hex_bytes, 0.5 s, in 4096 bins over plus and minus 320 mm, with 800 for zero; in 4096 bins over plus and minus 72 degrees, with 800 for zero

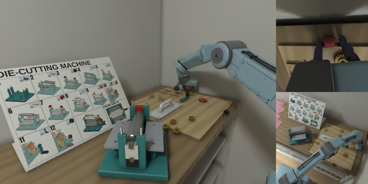R 301 315 976, 26 88 39, 84 0 -55, 42. Base. Camera 336, -1 32 95, 100 3 0

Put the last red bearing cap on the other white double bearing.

800803811800800800A84800800800
